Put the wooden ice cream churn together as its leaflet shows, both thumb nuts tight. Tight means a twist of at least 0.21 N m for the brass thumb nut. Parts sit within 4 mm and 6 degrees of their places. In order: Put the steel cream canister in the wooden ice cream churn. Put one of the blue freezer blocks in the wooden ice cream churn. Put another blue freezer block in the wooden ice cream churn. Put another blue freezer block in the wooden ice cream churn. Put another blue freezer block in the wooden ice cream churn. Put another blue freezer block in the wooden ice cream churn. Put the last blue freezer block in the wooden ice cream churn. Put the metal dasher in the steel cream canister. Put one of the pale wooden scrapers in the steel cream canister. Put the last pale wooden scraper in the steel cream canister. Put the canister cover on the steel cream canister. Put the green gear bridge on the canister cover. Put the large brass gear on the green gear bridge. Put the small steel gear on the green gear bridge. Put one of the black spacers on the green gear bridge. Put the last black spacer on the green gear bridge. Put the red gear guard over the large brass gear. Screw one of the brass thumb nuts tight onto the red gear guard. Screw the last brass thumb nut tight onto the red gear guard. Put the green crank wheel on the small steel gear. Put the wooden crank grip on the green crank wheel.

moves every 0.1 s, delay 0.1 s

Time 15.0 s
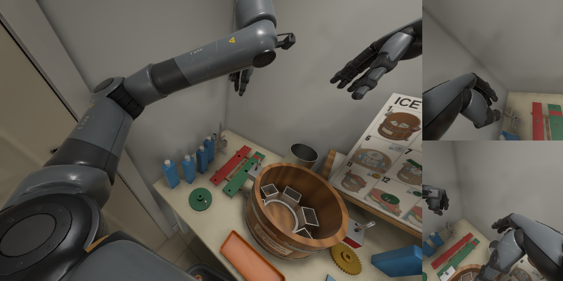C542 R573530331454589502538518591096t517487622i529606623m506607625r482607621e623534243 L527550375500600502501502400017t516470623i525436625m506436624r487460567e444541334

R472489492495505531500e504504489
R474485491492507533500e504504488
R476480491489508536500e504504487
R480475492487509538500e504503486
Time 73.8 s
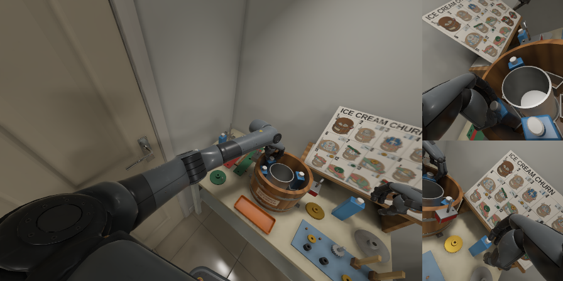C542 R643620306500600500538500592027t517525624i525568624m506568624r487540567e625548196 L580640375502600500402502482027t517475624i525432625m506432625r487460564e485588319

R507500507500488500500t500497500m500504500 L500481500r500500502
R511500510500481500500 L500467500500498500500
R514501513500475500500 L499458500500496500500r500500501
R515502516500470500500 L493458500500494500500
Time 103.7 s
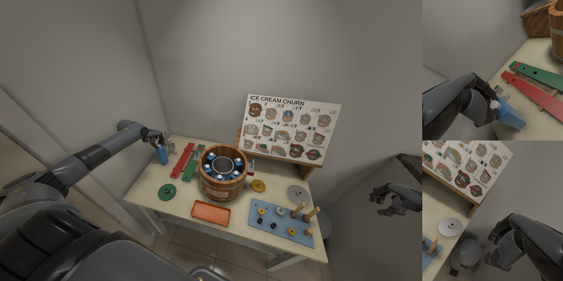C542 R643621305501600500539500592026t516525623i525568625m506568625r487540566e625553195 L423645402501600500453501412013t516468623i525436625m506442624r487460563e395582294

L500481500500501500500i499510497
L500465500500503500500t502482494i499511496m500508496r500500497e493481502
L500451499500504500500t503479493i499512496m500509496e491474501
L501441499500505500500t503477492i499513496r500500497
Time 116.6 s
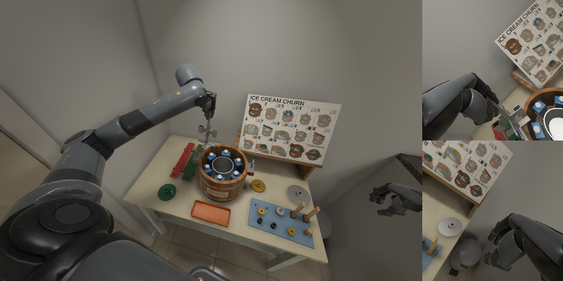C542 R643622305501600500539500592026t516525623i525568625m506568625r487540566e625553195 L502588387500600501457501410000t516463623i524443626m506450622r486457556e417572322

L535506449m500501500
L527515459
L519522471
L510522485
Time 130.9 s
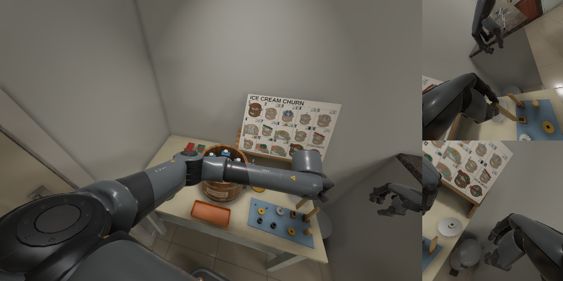C542 R643621305501600500539500592026t516525623i525568625m506568625r487540566e625553195 L597625323502600500404501472000t516462623i524444625m506456564r487458557e482587320

L472456514500481501500
L468461517500480500500e482492512
L464468520500479501500
L461472521500478501500
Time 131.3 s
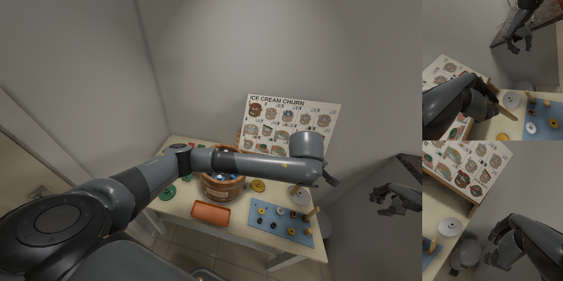C542 R643621305501600500539500592026t516525623i525568625m506568625r487540566e625553195 L583608330501600500417501444000t516462624i524444625m506455564r486457556e474584325

L459477522500478501500
L457481523500479501500
L455484524500479501500
L454487524500479501500e475499504
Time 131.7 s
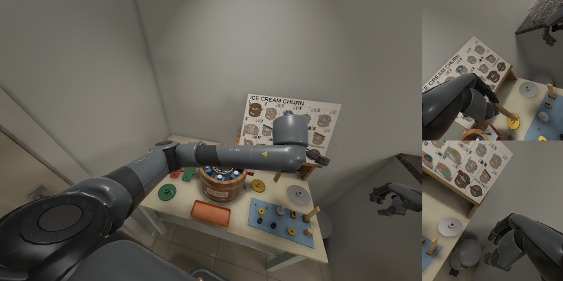C542 R643621305501600500539500592026t516525623i525568625m506568625r487540566e625553195 L564598339502600501440502420000t516462624i524444625m506455564r486457556e463585327

L454490525500479501500e474499503
L454492525500479501500e475500501
L453493525500479501500
L453495525500479501500
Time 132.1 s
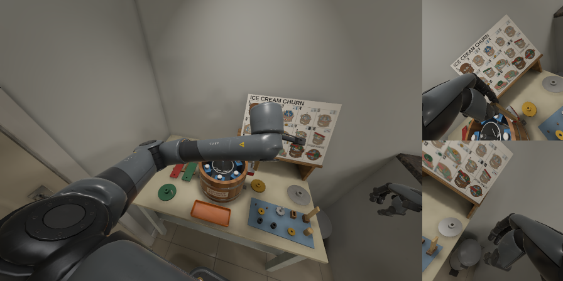C542 R643621305501600500539500592026t516525623i525568625m506568625r487540566e625553195 L543594350501600502468502405000t516462624i524444625m506455564r486457556e452585328

L453497525500479501500
L452499525500479501500e471496498
L452500526500480501500e464482502
L453500525500481501500e461472503
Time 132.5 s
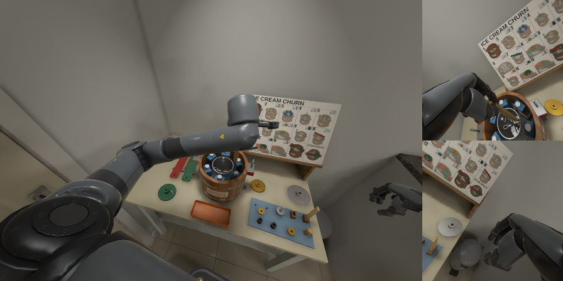C542 R643621305501600500539500592026t516525623i525568625m506568625r487540566e625553195 L522593361501600502498502400000t516462624i524444625m506455564r486457556e438583327

L458500522500483501500e465470501
L466500518500486500500e472472499
L478502512500490500500e483481499
L489504506500495500500t504489496i499512495
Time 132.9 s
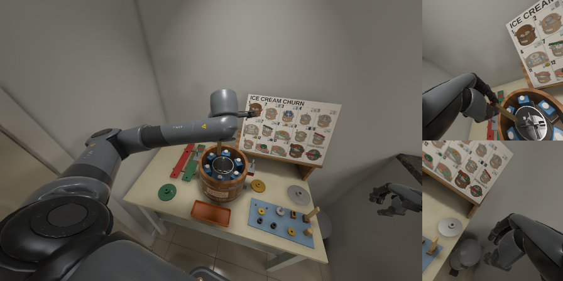C542 R643621305501600500539500592026t516525623i525568625m506568625r487540566e625553195 L508594369500600502520502402000t516462624i524444625m506455564r486457556e426572327

L496504502500498501500
hold
hold
L500506499500498500500
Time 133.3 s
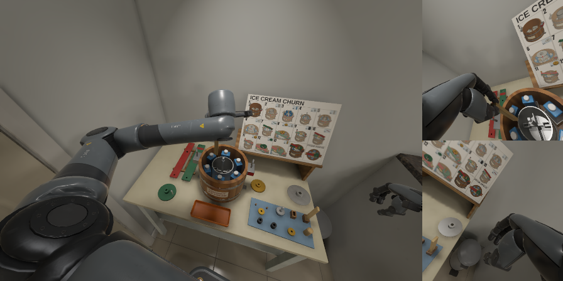C542 R643621305501600500539500592026t516525623i525568625m506568625r487540566e625553195 L506595369499600502522502402000t517462623i524444625m506455564r486457556e425572326

L500513499501497500500
L500521499502496500500
L500527498503495499500
L501533498502496500500
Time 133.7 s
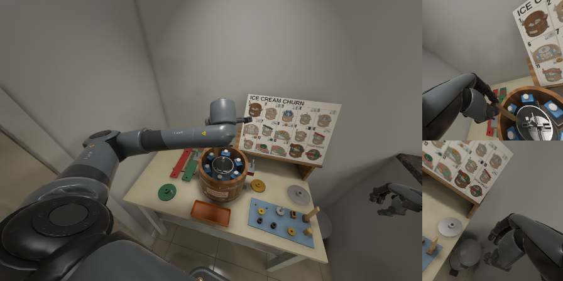C542 R643621305501600500539500592026t516525623i525568625m506568625r487540566e625553195 L506605369500600505529505404000t517462623i524444625m506455564r486457556e425576325

L501535499501498500500
L501535499e498510495
L501532498
L501524499
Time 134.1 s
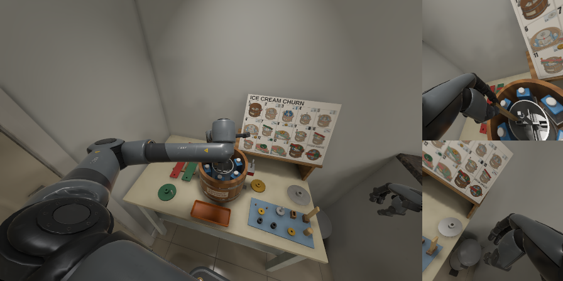C542 R643621305501600500539500592026t516525623i525568625m506568625r487540566e625553195 L507619368499600505530505405000t517462623i524444625m506455564r486457556e425581323

L501515499
hold
L499501500
hold
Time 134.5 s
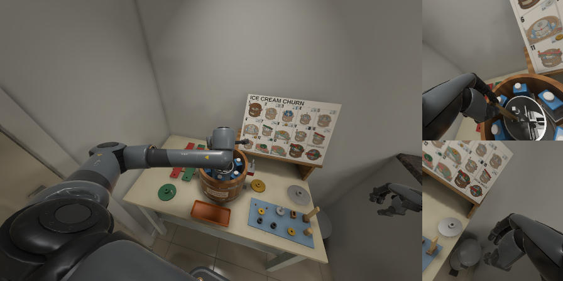C542 R643621305501600500539500592026t516525623i525568625m506568625r487540566e625553195 L507623368500600506530505405000t517462623i524444625m506455564r486457556e425582322

L500500500
hold
L500501501
L499501501500500501500
hold
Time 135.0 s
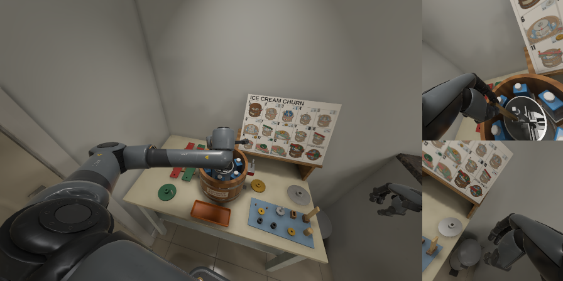C542 R643621305501600500539500592026t516525623i525568625m506568625r487540566e625553195 L507623368499600505530505405000t517462623i524444625m506455564r486457556e425583322

hold
L499502501
L498504501
L498505501
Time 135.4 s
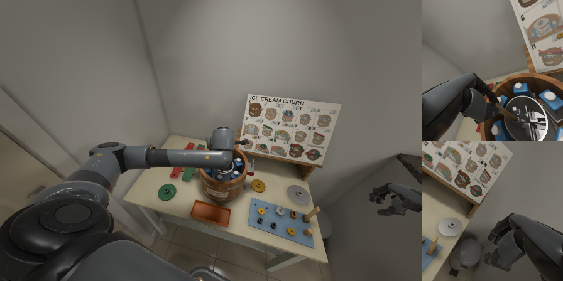C542 R643621305501600500539500592026t516525623i525568625m506568625r487540566e625553195 L506624369499600505530506405000t517462623i524444625m506455564r486457556e425583322

L499505501
L500506500
L500506500
L500504500
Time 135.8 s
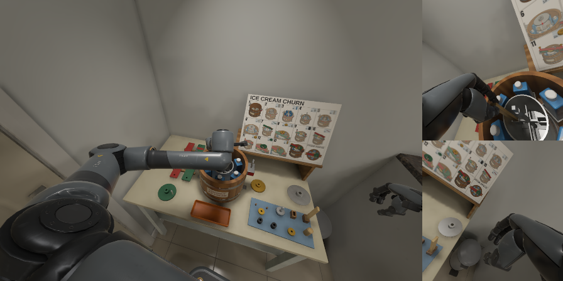C542 R643621305501600500539500592026t516525623i525568625m506568625r487540566e625553195 L506627369499600506530506405000t517462623i524444625m506455564r486457556e425584322

hold
hold
hold
L500505499500501500500
L501511500500503500500
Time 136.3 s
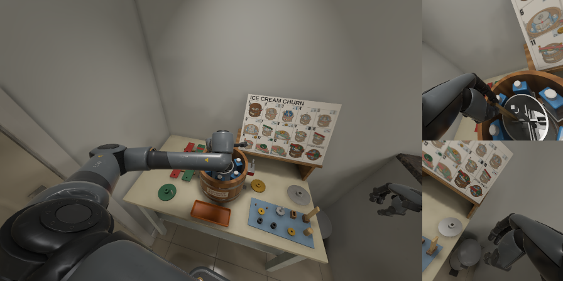C542 R643621305501600500539500592026t516525623i525568625m506568625r487540566e625553195 L506627369499600506529506405000t517462623i524444625m506455564r486457556e425584321

L501517500500504500500
L501521500501504499500e496502497
L500525500501503499500
L499527501500501500500
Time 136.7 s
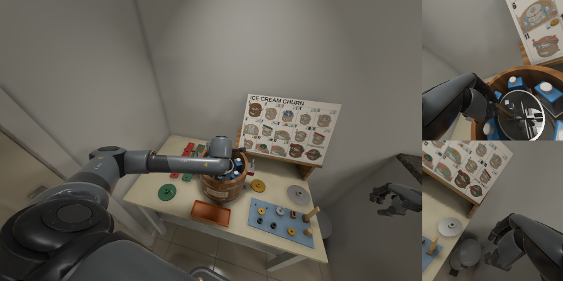C542 R643621305501600500539500592026t516525623i525568625m506568625r487540566e625553195 L507635369500600506524506403000t517462623i524444625m506455564r486457556e424586320

L500527500
L500523500
L500516500
L500510499
